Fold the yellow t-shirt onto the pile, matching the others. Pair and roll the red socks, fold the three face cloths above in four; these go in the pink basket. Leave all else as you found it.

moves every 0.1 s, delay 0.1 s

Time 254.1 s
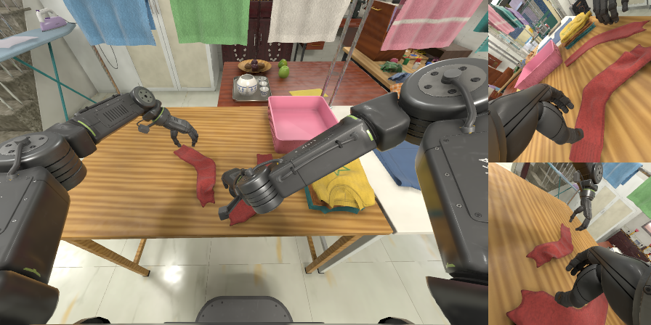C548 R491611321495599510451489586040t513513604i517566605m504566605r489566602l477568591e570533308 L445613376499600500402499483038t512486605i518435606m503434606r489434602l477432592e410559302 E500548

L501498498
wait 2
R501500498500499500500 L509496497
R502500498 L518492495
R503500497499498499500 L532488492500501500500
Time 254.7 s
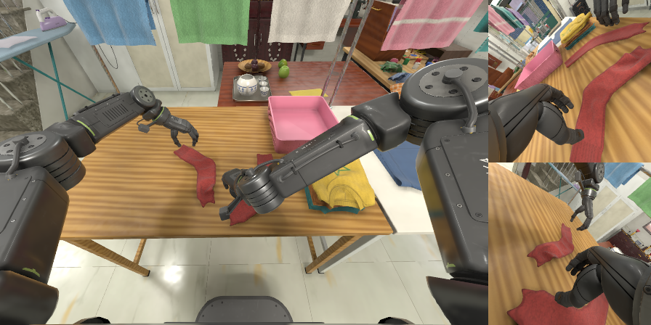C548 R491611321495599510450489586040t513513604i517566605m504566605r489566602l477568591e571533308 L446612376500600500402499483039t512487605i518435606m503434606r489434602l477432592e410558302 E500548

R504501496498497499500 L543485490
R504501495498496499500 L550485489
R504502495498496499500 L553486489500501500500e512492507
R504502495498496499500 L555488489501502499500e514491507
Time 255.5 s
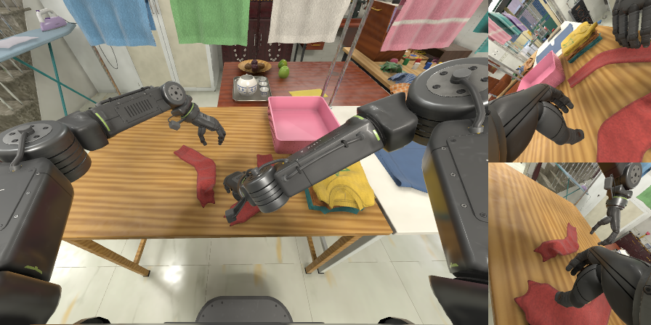C548 R493613319496600505444494583040t513513604i517566605m504566605r489566602l477568591e573533307 L473606371500600500401500485040t512487605i518435606m503434606r489434602l477432592e415554305 E500548

R504503495498496499500 L561502490500502500500e534499512
R504504494498496499500 L564505489500502499500e538501513
R503505494498497499500 L565507489e543502513
R503506494499497499500 L563510490500502500500
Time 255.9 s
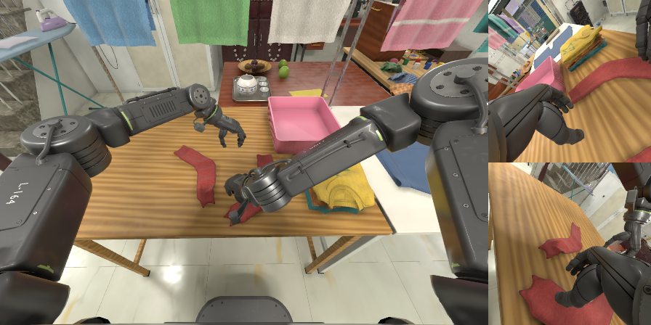C548 R494614317497600503440496580040t513513604i517566605m504566605r489566602l477568591e574532307 L492607368499600500401499487040t512487605i518435606m503434606r489434602l477432592e424554309 E500548

R502506495499497498500 L560512491501502500500
R503508495499496498500 L553516492501502500500
R502509496498496498500 L545518494501502499500
R502514496 L534524496
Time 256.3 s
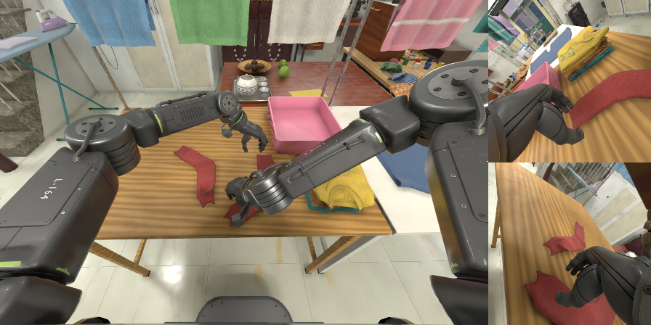C548 R495616316499600502438498578040t513513604i517566605m504566605r489566602l477568591e574533307 L510611365499600500401499489040t512487605i518435606m503434606r489434602l477432592e437556311 E500548

R502518497499497500500 L525531497500501500500
R501521497 L515534497500501500500
R501521498500498500500 L509533498
R500515498 L504524498
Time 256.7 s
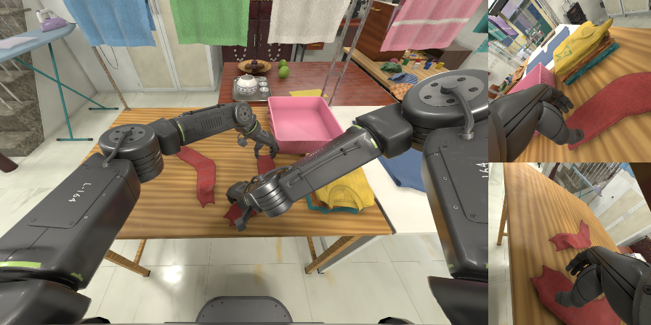C548 R495621315500600500435500576040t513513604i517566605m504566605r489566602l477568591e574537308 L520619365500600500400500491040t512487605i518435606m503434606r489434602l477432592e447562312 E500548

Le506506499
R500503499e498500500
hold
hold
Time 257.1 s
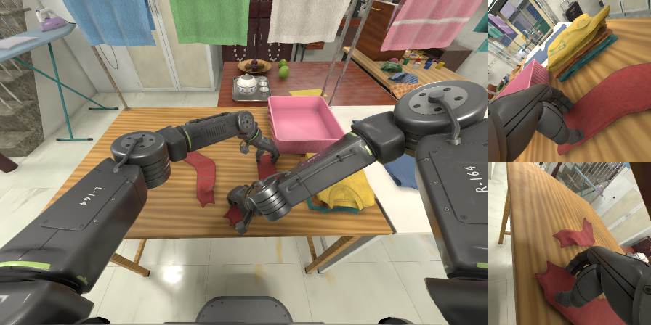C548 R496625315500600500434500575040t513513604i517566605m504566605r489566602l477568591e574540308 L521625364500600500400500491040t512487605i518435606m503434606r489434602l477432592e449565311 E500548

hold
R499500499
R499502499 L499502499
R499505499 L499505499
R499508499 L498507499
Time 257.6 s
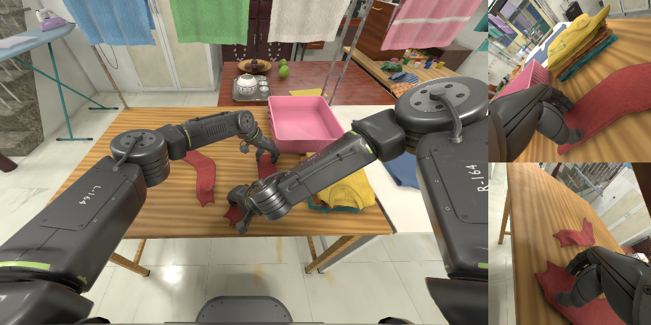C548 R496624315500600500434500575040t513513604i517566605m504566605r489566602l477568591e573539309 L521625365500600500400500491040t512487605i518435606m503434606r489434602l477432592e449564311 E500548

R499509499 L499508499
R499509499 L499508499
R499509500500499500500 L499505499
R499505499 L499501499
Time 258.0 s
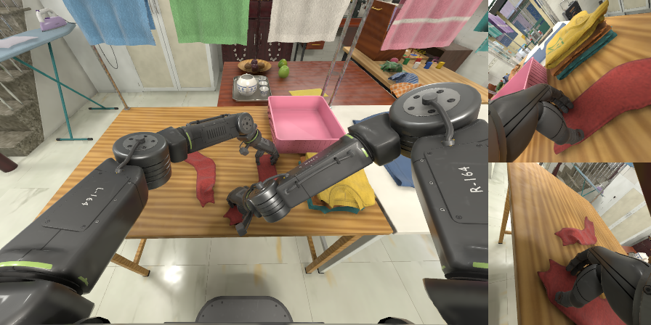C548 R495627315500600500434500575040t513513604i517566605m504566605r489566602l477568591e573541309 L520627365500600500400500491040t512487605i518435606m503434606r489434602l477432592e450566311 E500548

R500502499
hold
R500501499 L499501499
L499502499
hold
Ri501500500 Li500499500
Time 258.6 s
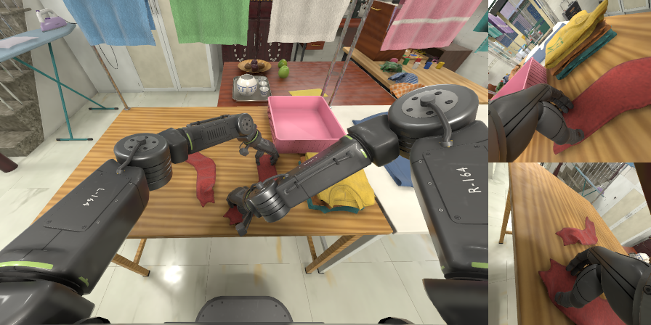C548 R495627315500600500434500575040t513513604i517566605m503566605r489566602l477568591e573542309 L520627365500600500400500491039t512487605i518435605m503434605r489434602l477432592e450566311 E500548

L499502499500500500500t501501500
Lt501501499
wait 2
Rt500503500i500497500m500498500r500497500l500496500 Lt500497500i500503500m500503500r500503500l500501500
Rt500505500i499495500m500495500r500495500l500494500 Lt500495501i500505500m500505500r500506500l500503500
R500502499r500495500l500494500
Rt500505500i500495500m500496500r500495500l500494500 Lt500496500i500505500m500505500r500506500l500503500
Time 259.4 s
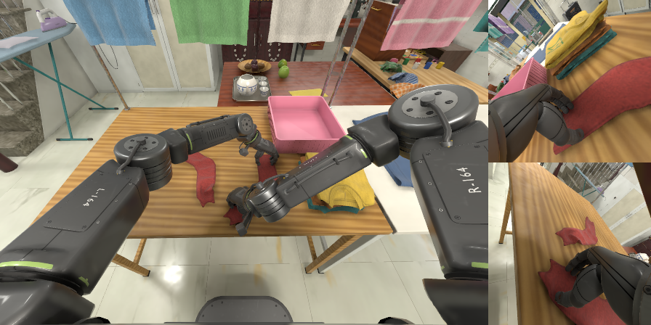C548 R495627315500600500434500575037t513514604i518563605m503564605r489564602l477565591e573542309 L521627365501600500400501491036t513485604i518436605m503436605r489437603l477433592e450566311 E500548

Ri500495500m500496500r500495500l500494500 Lt500495500i500505500m500505500r500506500l500503500
Rt500505500m500496500r500495500l500495500 Lt500495500i500505500m500505500r500506500l500503500
R500501500i500495500m500496500r500495500l500495500 Lt500495500i500505500m500505500r500506500l500504500
Rt500505500i500495500m500496500r500495500l500495500 Lt500495500i500505500m500505500r500506500
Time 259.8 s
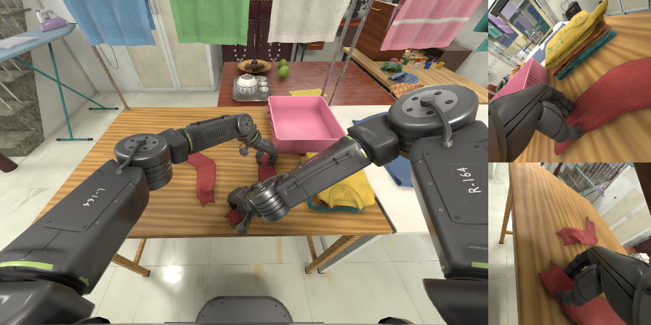C548 R495627315500600500434500575029t512517605i518558605m503558605r489558602l477558591e573542309 L520627365500600500400500491026t513481605i518442605m504443605r489444603l477437592e450566311 E500548

Rt500506500i500495500m500496501r500495500l500495500 Lt500495500i500506500m500505500r500506500l500504500
Rt500506500i500495500m500496501r500495500l500495500 Lt500495500i500506500m500505500r500506500l500505500
Rt500506500i500495500m500496500r500495500l501495500 Lt500495500i500506500m500505500r500506499l500505500
R500502499t500506500i500495500m500495500r500494500l501495500 Lt500494500i500506500m500505500r500506499l500506500
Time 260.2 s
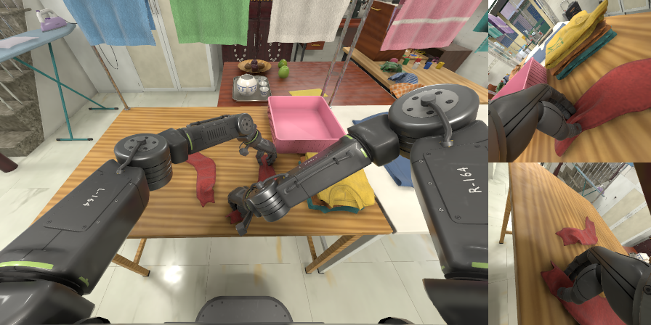C548 R495627316500600500434500575019t512521605i518552605m503554605r489552602l476551592e573542309 L520627365500600500400500491016t513477605i518448606m504449605r489451603l477442592e450566311 E500548

Rt500506500i500495500m500495500r500494500l500495500 L499501499t500494500i500506500m500505500r500506500l500506500
Rt501507500i500495500m500495500r500494500l500495500 Lt500494499i500506499m500505500r501505500l500506500
Rt501507500i500494500m500495500r500494500l500495500 L499502499t500493499i500507499m500505500r501505500l501506500
R499501499t501508499i500494499m500495500r500494500l500495500 Lt500493499i500506499m500505500l501507499
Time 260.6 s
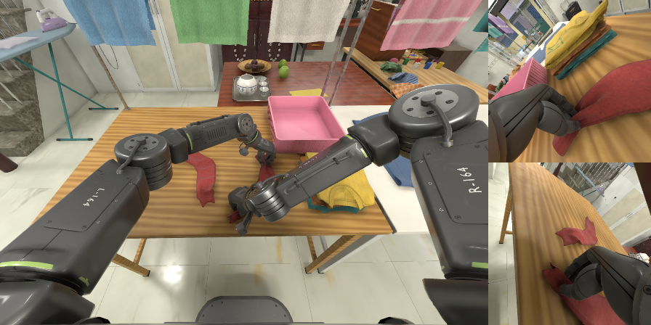C548 R495627315500600500434500575008t512526605i518546606m503548605r489545603l477545592e573542309 L520627365500600500400500491004t513471605i518454606m504454605r489458602l476450592e450566311 E500548

Rt500508499i500494498m500495500l500496500 Li500506499m500505500l500506499
Rt500506499i500495498m500495500 Lt500498499m500506499l500506500
Rt501504499m500494500 Lt501484495i499508497m500504498l500505500
R500502500t501511497i499497499m500497499 L498502499t503472488i498514494m501507496
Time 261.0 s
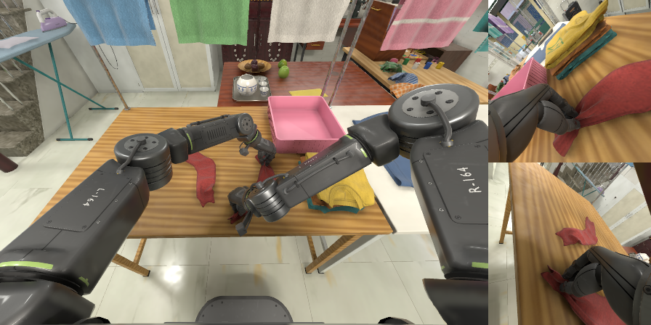C548 R495627315500600500434500575001t512529606i518542605m503543606r489539603l476540592e573542309 L521627365500600500400500491001t513471606i518458606m503458606r490462602l476457592e450566311 E500548

Rt503524491i498490496m501495496 Lt504463481i497518491m501509495
R500502499t504535483i498484492m501492494
Rt505536481i498481491
Ri499481491
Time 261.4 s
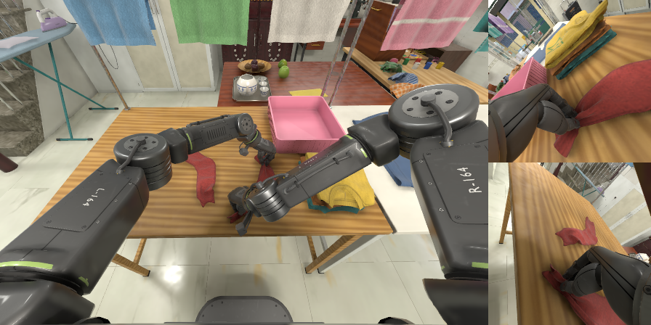C548 R495627316500600500434500575000t512531605i517543606m504543606r489539603l477540592e573542309 L520627365500600500400500491000t513470605i518458606m504459606r490462602l477461592e450566311 E500548

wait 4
L499503499
L499502499
hold
hold
Rm501489494
hold
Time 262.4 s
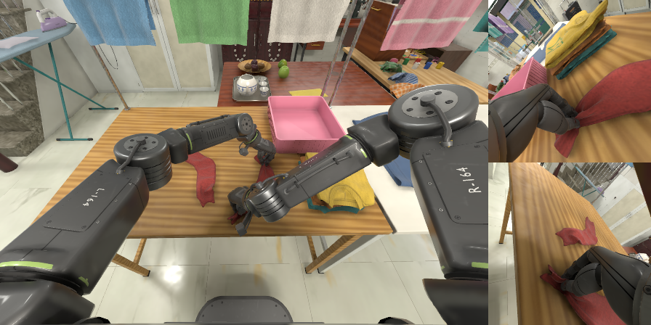C548 R495627315500600500434500575000t511532605i518543606m504544606r489539603l477540592e573542309 L520627365500600500400500491000t513470605i518457606m505459606r490462602l477461592e450566311 E500548

hold
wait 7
R500498499 L499499499
R500493499 L499494499
R500486499 L499487499
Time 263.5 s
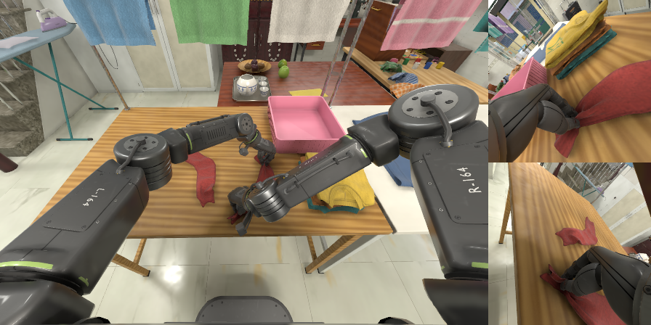C548 R495627315500600500434500575000t512532605i518543606m507544606r489539603l477540592e573542309 L520627365500600500400500491000t513470605i518457606m505459606r490462602l477461592e450566311 E500548

R500480499 L500479498t504465481i497520490m500510494
R500475498 L500474498
R500474498 L500473498
R500477499500501499500 L499477498t504465481
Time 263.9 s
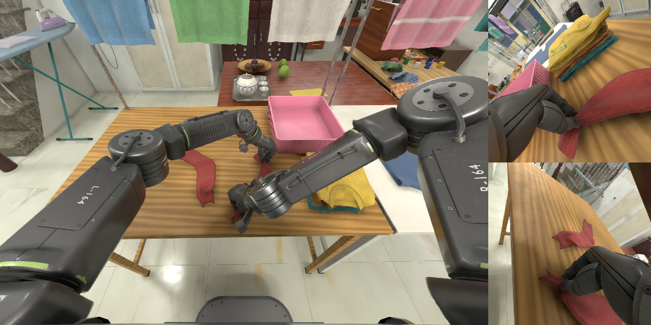C548 R495622315500600500434500575000t512532605i518543606m507544606r489539603l477540592e574538308 L520622365500600500400500491000t513469605i518457606m502460605r490462602l477461592e448563311 E500548

R500482499e499482496 L499482499
Re499487498 L500488499
R500494499500500500500
hold
